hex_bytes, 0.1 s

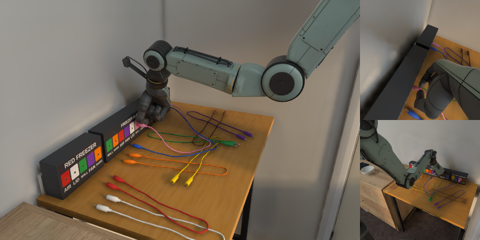R -125 438 927, -41 89 -22, 36 38 85, 1, tips 21 42 128, 24 71 132, 8 54 76, -13 52 67. Camera 494, 0 41 91, 100 0 0

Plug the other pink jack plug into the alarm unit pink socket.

77B7827A07E17B374DE988008008008008008008007F3833800800826
